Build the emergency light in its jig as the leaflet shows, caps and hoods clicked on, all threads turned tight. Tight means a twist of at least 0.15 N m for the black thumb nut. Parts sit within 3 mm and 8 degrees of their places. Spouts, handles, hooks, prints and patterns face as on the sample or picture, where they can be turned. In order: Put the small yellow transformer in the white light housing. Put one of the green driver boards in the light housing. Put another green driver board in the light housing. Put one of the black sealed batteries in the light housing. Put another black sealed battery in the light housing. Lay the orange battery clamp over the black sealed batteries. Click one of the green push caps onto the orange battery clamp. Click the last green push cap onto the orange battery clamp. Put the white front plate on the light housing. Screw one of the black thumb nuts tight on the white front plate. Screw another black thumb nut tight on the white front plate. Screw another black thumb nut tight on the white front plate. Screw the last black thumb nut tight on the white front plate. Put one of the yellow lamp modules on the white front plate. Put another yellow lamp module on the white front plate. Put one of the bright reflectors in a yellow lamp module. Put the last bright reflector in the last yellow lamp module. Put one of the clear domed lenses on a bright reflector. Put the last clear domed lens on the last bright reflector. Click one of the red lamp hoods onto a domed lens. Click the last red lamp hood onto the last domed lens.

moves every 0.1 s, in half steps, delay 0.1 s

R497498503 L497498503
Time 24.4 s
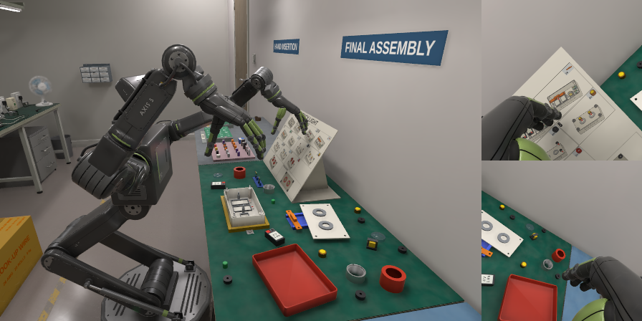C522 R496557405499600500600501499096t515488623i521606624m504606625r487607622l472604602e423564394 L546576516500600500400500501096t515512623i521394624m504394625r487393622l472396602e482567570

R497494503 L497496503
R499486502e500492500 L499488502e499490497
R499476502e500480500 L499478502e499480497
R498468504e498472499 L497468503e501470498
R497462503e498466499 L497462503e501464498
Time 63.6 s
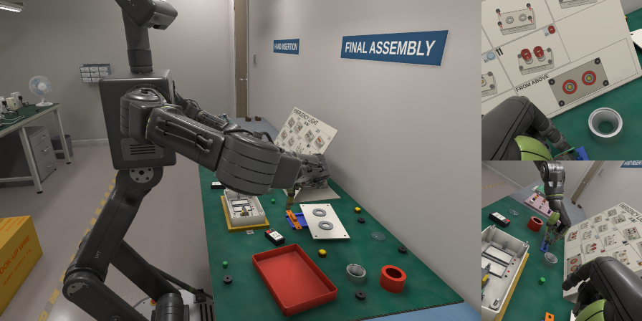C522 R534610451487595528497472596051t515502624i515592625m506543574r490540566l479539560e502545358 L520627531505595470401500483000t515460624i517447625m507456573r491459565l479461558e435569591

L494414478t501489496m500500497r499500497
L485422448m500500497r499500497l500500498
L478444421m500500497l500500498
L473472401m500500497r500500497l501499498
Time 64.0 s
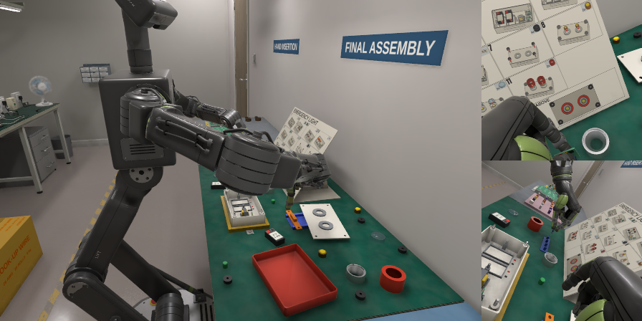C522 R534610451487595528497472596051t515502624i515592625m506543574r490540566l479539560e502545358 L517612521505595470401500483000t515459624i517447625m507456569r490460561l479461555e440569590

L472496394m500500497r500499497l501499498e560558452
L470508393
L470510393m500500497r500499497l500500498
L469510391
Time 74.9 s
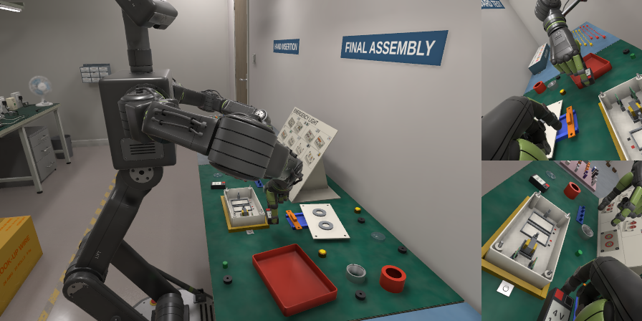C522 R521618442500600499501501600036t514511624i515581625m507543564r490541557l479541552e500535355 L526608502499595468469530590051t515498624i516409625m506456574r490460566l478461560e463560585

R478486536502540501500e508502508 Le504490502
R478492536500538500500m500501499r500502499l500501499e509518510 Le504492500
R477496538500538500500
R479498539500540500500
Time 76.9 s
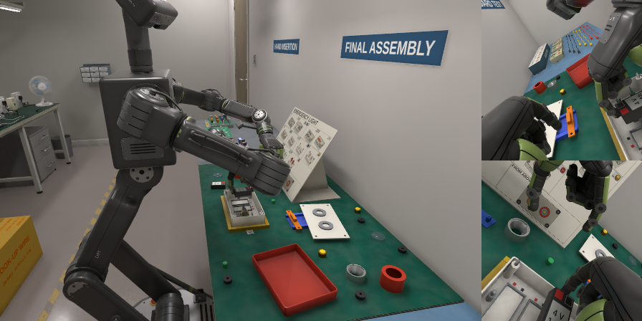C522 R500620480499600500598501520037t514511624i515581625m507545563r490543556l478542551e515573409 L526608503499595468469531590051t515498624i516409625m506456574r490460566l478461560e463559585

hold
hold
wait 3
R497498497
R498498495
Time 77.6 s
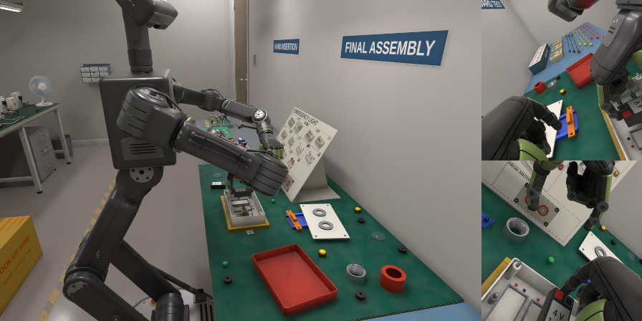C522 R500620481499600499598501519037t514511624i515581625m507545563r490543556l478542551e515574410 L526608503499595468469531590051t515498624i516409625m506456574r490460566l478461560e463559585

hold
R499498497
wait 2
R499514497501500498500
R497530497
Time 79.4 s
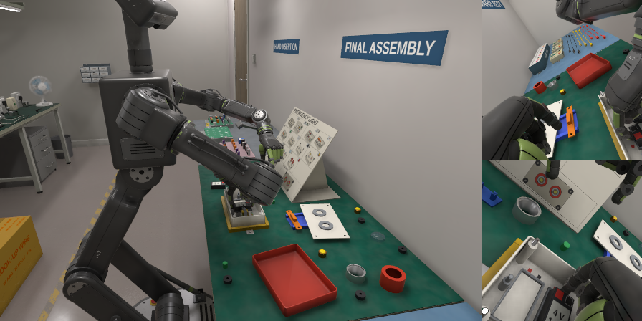C522 R500635480500600500598501519037t515511624i515581625m507545563r490543556l478542551e512579408 L526608503499595468469531590051t515498624i516409625m506456574r490460566l478461560e463559585

R498498499t500497500i500503500
Rt500495500i500505500
R498494499t500496500
R499484497t500498500m500499502r500499501l500499501
R499470497
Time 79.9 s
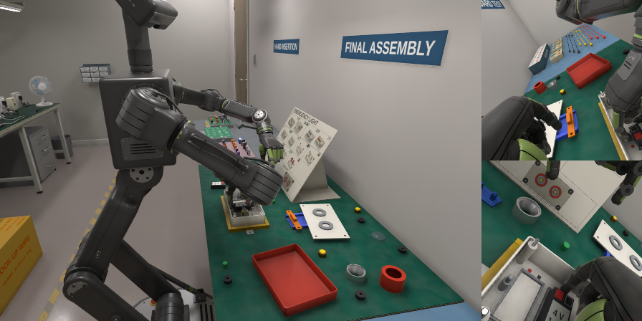C522 R500634480500600500598500519044t515507625i515586625m507545563r490543556l478542551e512578408 L526608503499595468469531590051t515498624i516409625m506456574r490460566l478461560e463559585

R499456497
R498450499r500500501
R498452499m500500504r500498502l501499503e512480507
R499460497m500500506r500498506e510480507
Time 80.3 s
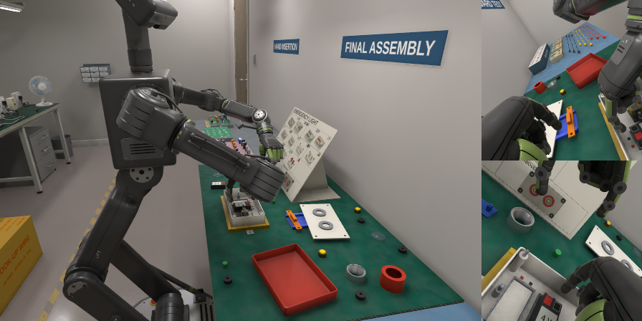C522 R500625480500600500598500519044t515506624i515587625m507544565r490542557l478541552e514575409 L526608503499595468469531590051t515498624i516409625m506456574r490460566l478461560e463559585

R499476497m500500506
Rm500500505l501498503
Rm500500504r500500502l501498503
Rr500500502
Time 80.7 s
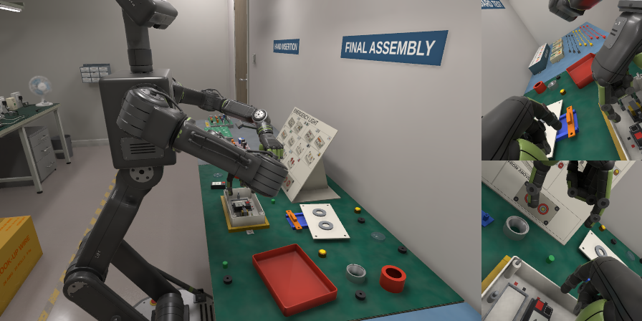C522 R500621480500600500598500519044t515506624i515587625m507544572r490540563l479539556e514574409 L526608503499595468469531590051t515498624i516409625m506456574r490460566l478461560e463559585

Rr500500502l500500502 B499500500
R498498499r500500502 B490500500
Rr500500502 B475499500
Rl500500501 B461497500
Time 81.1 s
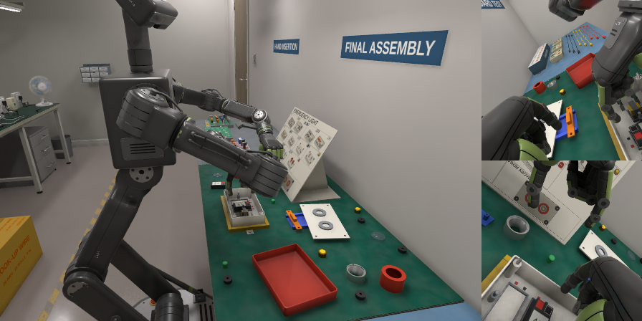C522 R499622480499600500598501519044t515506624i515587625m506544574r490540565l479539558e510574409 L524609502499595468469530590051t515498624i516409625m506456574r490460566l478461560e458558584

B454497500
B455497500
B464498500
B482499500
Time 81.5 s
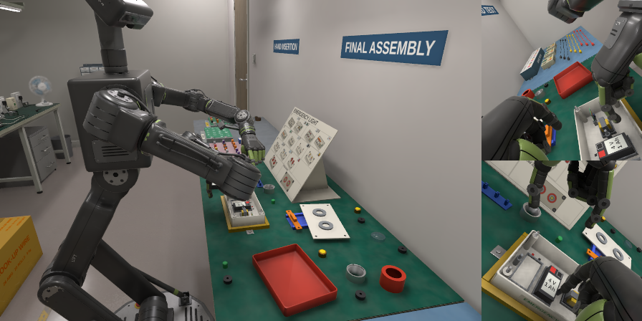C522 R477621474500600500598500519044t515506624i515587625m506544574r490540566l479538559e492574404 L503607497500595468469531590051t515498624i516409625m506456574r490460566l478461560e440558580

hold
hold
hold
hold
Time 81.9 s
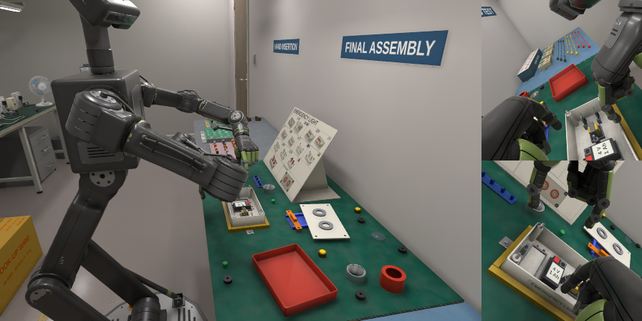C522 R478622475499600500598501518044t515506624i515587625m506544574r490540566l479539559e491574404 L504609497499595468469531590051t515498624i516409625m506456574r490460566l478461560e440559579

hold
hold
hold
hold
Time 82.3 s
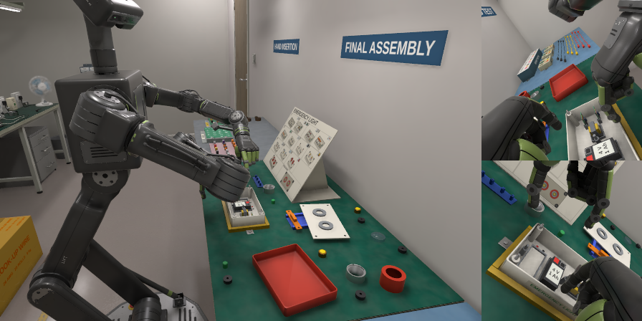C522 R476621474500600500598500519044t515506624i515587625m506544574r490540566l479539559e491574404 L502608497499595468469530590051t515498624i516409625m506456574r490460566l478461560e440558579

hold
R507484490503494497500 L495492502502494501500
R516470479507488494500 L489488506505486504500
R531466463511482490500 L481494514506478507500
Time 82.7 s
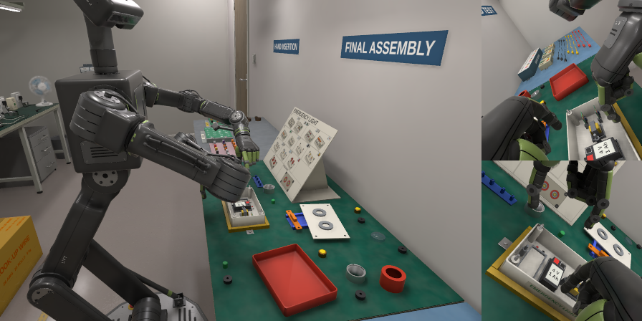C522 R478619473501600501598499522044t515506624i515587625m506544574r490540566l479539559e492571400 L502607498500595468466530589051t515498624i516409625m506456574r490460566l478461560e438557581

R546468450514478488500 L476502520508474508500
R557468438514474487500e488438366 L474510524509470508500
R562468433515472485500e469432356 L474514526509468508500
R560472437516474483500e451440361 L471516527509466508500
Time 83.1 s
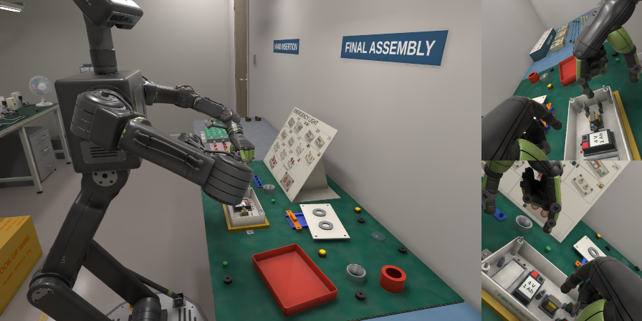C522 R489613463509599512592487537044t515506624i515587625m506544574r490540566l479539559e490559373 L498609503499596474447522582051t515498624i516409625m506456574r490460566l478461560e431552585

R556478441513476484500 L471516527509466508500
R545488452510480487500 L471518527509466508500
R532496466507486490500 L473518528510466507500
R517500481505492493500 L473520528510466507500
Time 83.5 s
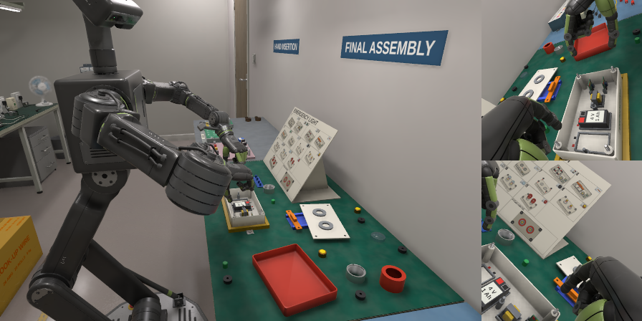C522 R500609452516596523583474550044t515506624i515587625m506544574r490540566l479539559e479552353 L492613509499598480427513567051t515498624i516409625m506456574r490460566l478461560e424550588

L475520528510464507500
L475518528509464504500
L473518528509464504500
L473518528509466504500
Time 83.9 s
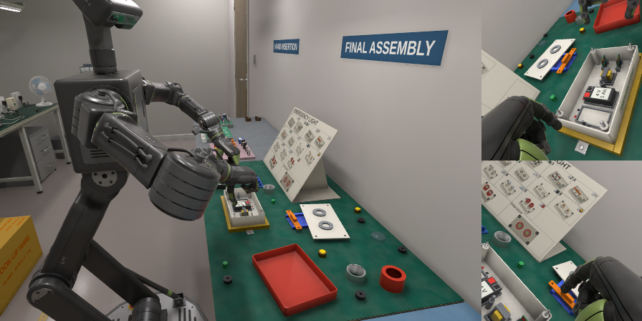C522 R502609451517595524581472551044t515506624i515587625m506544574r490540566l479539559e477551351 L486618515500599487411506546051t515498624i516409625m506456574r490460566l478461560e417552590

L473520528510466502500
L474520526510464502500
L474520526510464502500
L476520525510466502500e496510498
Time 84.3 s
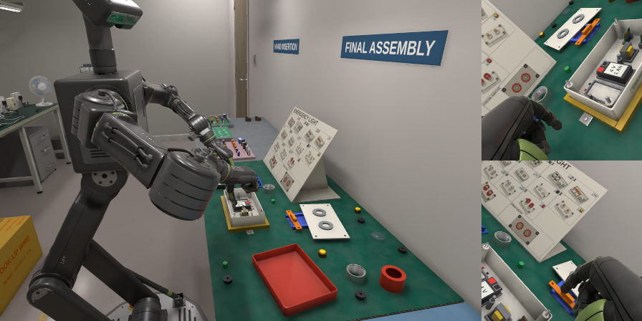C522 R502609451517595525581472551044t515506624i515587625m506544574r490540566l479539559e477551351 L480622521500600494402501522051t515498624i516409625m506456574r490460566l478461560e413555590

L478520521508470501500
L483518514506476501500
L487516510504482500500
L494508504504490500500
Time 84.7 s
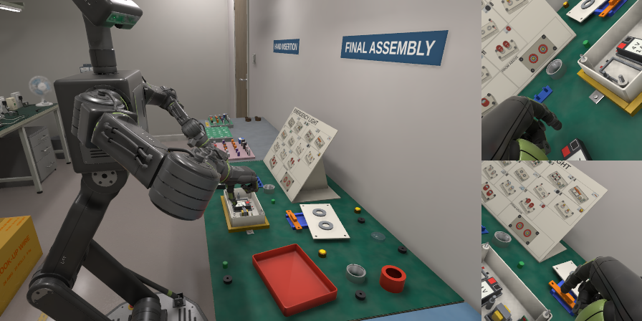C522 R502609451517595524581472551044t515506624i515587625m506544574r490540566l479539559e477551351 L476627526500600499400500501051t515498624i516409625m506456574r490460566l478461560e413557589

hold
hold
hold
L498514499
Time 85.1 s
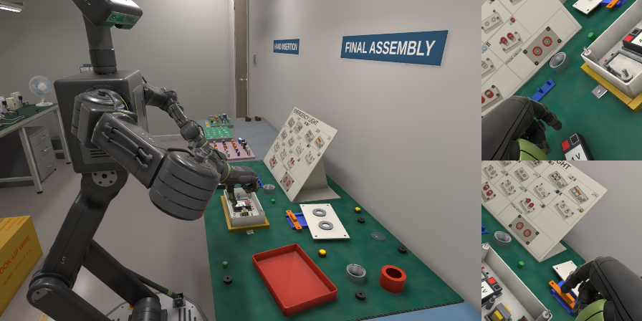C522 R502609451517595524581472551044t515506624i515587625m506544574r490540566l479539559e477551351 L476628526500600500400500498051t515498624i516409625m506456574r490460566l478461560e413558589

L499528497
L499530497
L498524499
L498514499
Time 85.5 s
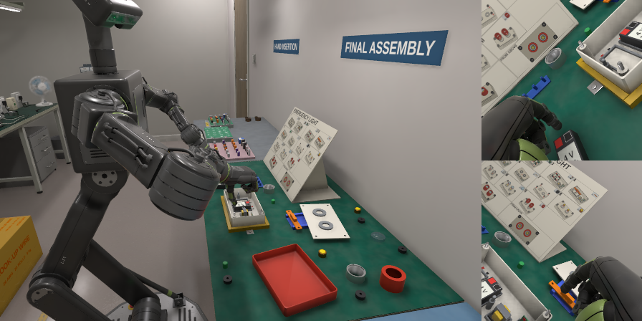C522 R502609451517595524581472551044t515506624i515587625m506544574r490540566l479539559e477551351 L476633526500600500400500498051t515498624i516409625m506456574r490460566l478461560e414561588

hold
hold
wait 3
L501496498
hold
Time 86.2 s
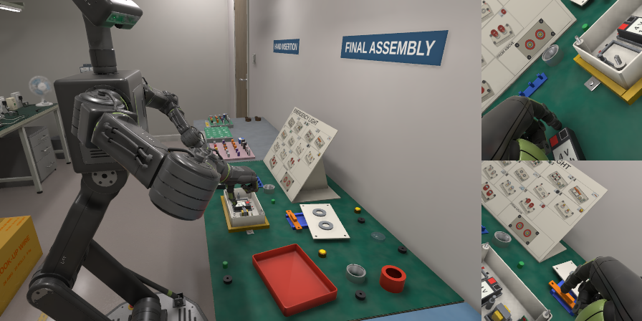C522 R502609451517595524581472551044t515506624i515587625m506544574r490540566l479539559e477551351 L476634526500600500400500498051t515498624i516409625m506456574r490460566l478461560e414561588

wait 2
L498500499t500494500i500506500
hold
L498500499t500494500i500506500
Lt500495500i500506500
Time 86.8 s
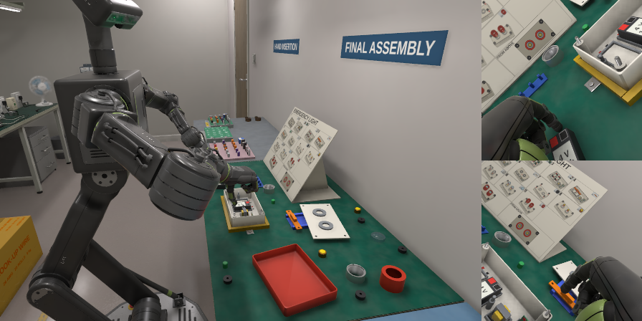C522 R502609451517595524581472551044t515506624i515587625m506544574r490540566l479539559e477551351 L477635526500600500400500498043t515493624i516414625m506456574r490460566l478461560e414561588

Lt500495500i500506500
Li500505500
Lt500496500i500505500
Rt500499500i501503500m499500504 Lt501487499i501513499m500500497r500499498l501500498
Rt500493501i503509501m499505523 Lt501479498i501520497r500500497
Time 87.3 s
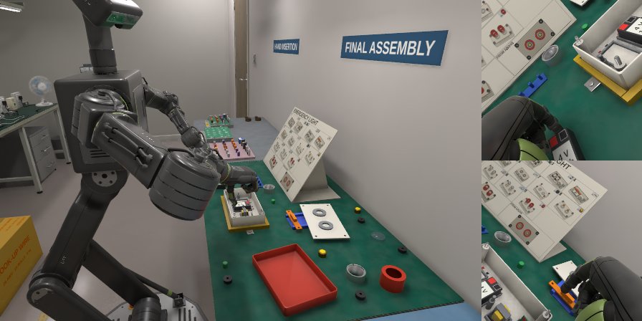C522 R502609451517595524581472551045t515506624i516587625m506544575r490540566l479539559e477551351 L477635526500600500400500498038t515490624i515419625m506456574r490460566l479461559e414561588

Rt500486500i506512500m498528544 Lt501478497i501521497m500500497r500500497l501500497
Rt500484498i506511499m499551544 Lt501477497i502523496m500500497r500500497
Ri505510498m498553527 Lm500500497r500500497l501500497
Rm503535507 Lm500500497r500500497
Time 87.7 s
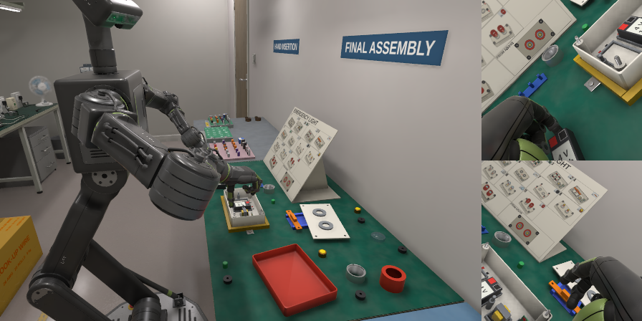C522 R502609451517595524581472551090t515490623i522602625m504589625r490540566l479539559e477551351 L477635526500600500400500498036t515489624i515419625m506456570r490460562l479461556e414561588

Rm502518500 Lm500500497r500500497l500500498
Lm500500497r500499497l500500498
hold
Rt500508501i500494501m500494500 L498496499m500500497r500499498l500499498
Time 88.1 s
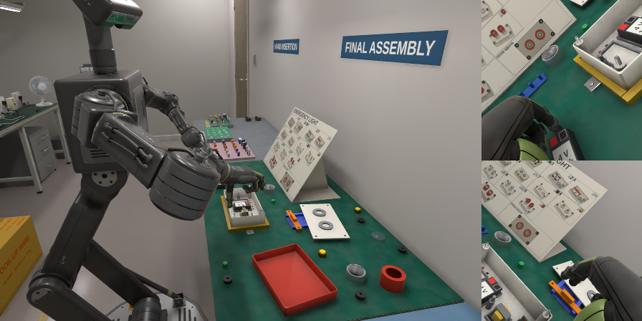C522 R502609451517595524581472551096t515488623i523605624m506606625r490540566l479539559e477551351 L477635526500600500400500498037t515489624i515419625m506456566r490460558l479460553e414561588

Rt500517501i500484501m500487500 L501482494500498500500
Rt500516501m500487500 L506464485
Rt500514500i500488500m500488500 L521452467498496499500m500499498r500499499l500499499
Rt500514500i500488500m500488500 L534448447500492500500e566516478
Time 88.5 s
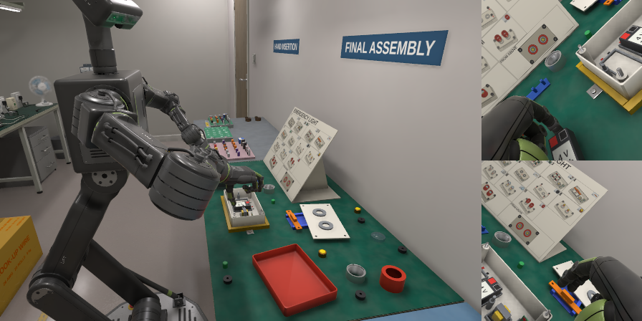C522 R502609451517595524581472551070t515505624i523589625m506592625r490540566l479539559e477551351 L479629523500600500400500496037t515489624i515419625m506456564r490459557l478459552e417561587

Rt500514500i500488500m500488500 L543448431500490500500e590524463
Rt500513500i500488500m500488500 L549448423501492498500r499499499l500499499e600526450
R498498499t500510500i500488500m500488500 L549450421501492498500
Rt500508500i500493500m500488500 L549452421500490500500
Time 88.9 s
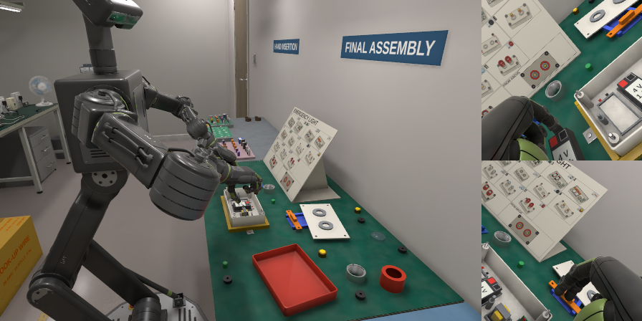C522 R502609451517595524581472551039t515521624i523574625m506577625r490540566l479539559e477552351 L489618507501600500401501490037t515489624i515419625m506455562r490458556l478458551e438567577

Rt500501500i500495500m500495500 L547468422500490500500
Rt500502500i500497500m500495500 L544488428500492500500
Rt501501500m500499500 L530514450500494500500e545516447
Rt501511498i500494499m500495499r500501498l500501499 L515532476501496498500
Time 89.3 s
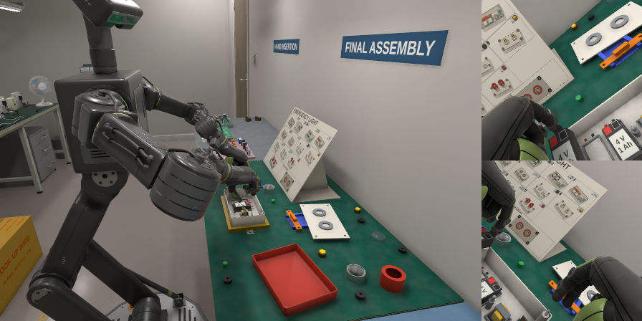C522 R502609451517595525581472551029t515524624i523568625m506569625r490540566l479539559e477551351 L498616492500600500401499483037t515489624i515419625m506455562r490458556l478458551e453571563

Rt500502500i500498500m500499500r500501500l500501500 L502528494501496498500
Rt501509498i500495499m500495499r500500498l500501499
Rt500496501i500503500m500501500r500499501l501500501
hold
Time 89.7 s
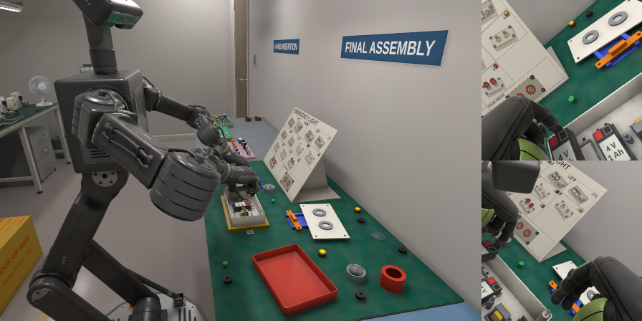C522 R502609451517595525581472551018t516532623i523564625m506566624r490540565l479539558e477551351 L499619492500600500402500482037t515489624i515419625m506455562r490458556l478458551e453573561

Rr500500501
hold
hold
R497498503t500499500 L497498503
hold
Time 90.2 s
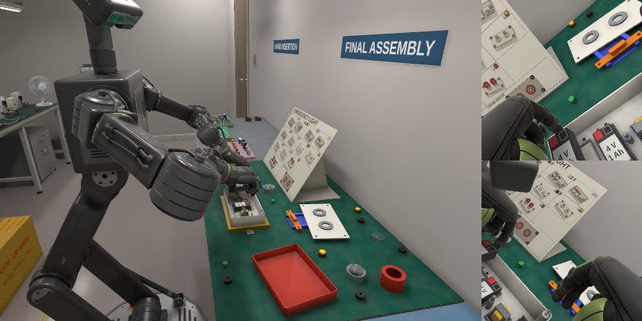C522 R502609451517595525581472551027t515526624i523568625m506568625r490540566l479539559e477552352 L499619492500600500402500482037t515489624i515419625m506455562r490458556l478458551e453573561

hold
hold
L499514502t503477496r500499500
L499530502498502499500
L497538501
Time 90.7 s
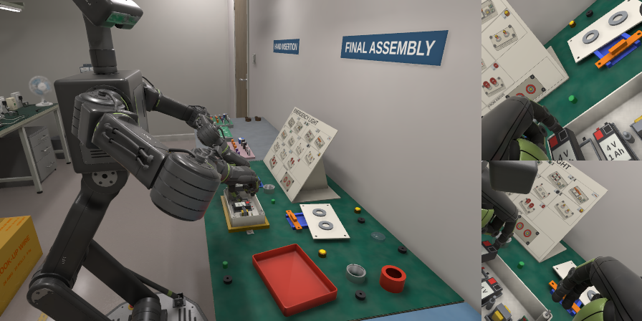C522 R502609451517595525581472551027t515526624i523568625m506568625r490540566l479539559e477552352 L499622492500600500402500482037t515489624i515419625m506455562r490457556l478458551e452574561

L497540501
L498538499
L500532500
L498524499e499506497
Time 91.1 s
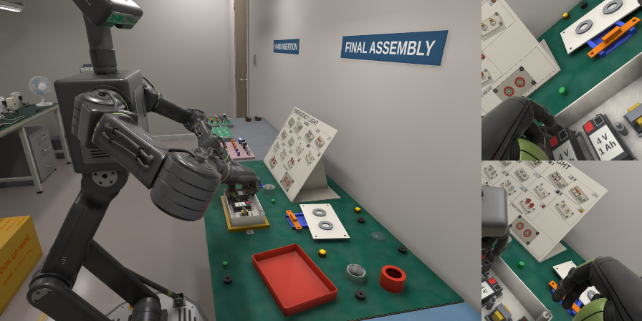C522 R502609451517595525581472551027t515526624i523568625m506568625r490540566l479539559e477552352 L499631492500600499402500483037t516489624i515419625m506455562r490457556l478458551e450578561

L497518501t500477497e501502498
L497508501
hold
hold
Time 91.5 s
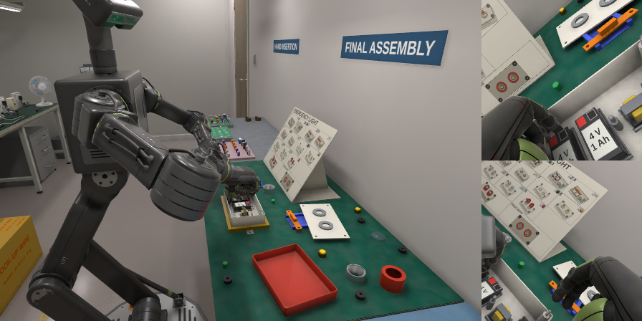C522 R502609451517595525581472551027t515526624i523568625m506568625r490540566l479539559e477552352 L499634492500600499402500483037t515489624i515419625m506455562r490457556l478458551e450578561

Lt501483498i501517498
R499498502 L499498502t500494500i500506500
Lt500501500i500499500
Lt500503500i500497500
L497496501t500505500i500495500
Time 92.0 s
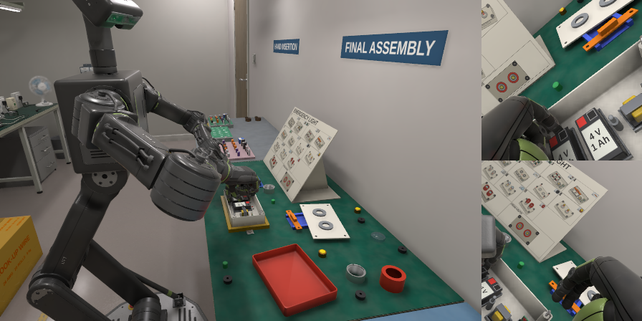C522 R502609451517595525581472551027t515526624i523568625m506568625r490540566l479539559e477552352 L499634492500600499402500483039t515490624i515418625m506455562r490457556l478458551e450578561

L497494501i500495500m500501505r500502504l501502503
L498478499i500497500m500502507r500501503l500501503
L498462499m500502508r500502507l501502505
L497448501498506499500m500500506r500500504l500501503
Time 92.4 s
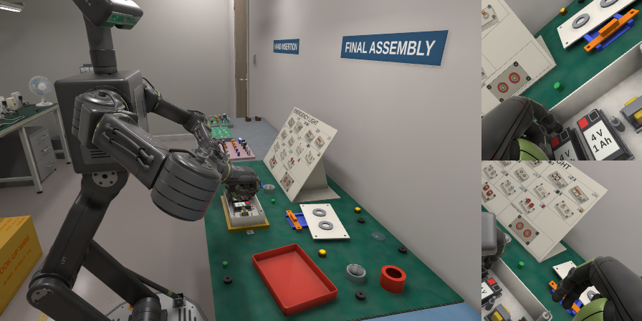C522 R502609451517595525581472551027t515526624i523568625m506568625r490540566l479539559e477552352 L499631492500600499402500483044t515494624i515413625m506457568r490458559l478459553e450577561

R500496500 L499446502496514500500t500499500m500499505r500500504
R512492503497504503500 L503454503496524500500t500499500r500500502l500500502
R527492507495508507500 L506464507494532499500m500500502r500500502
R549504512493512510500 L511470509492534499500r500500502e483460539
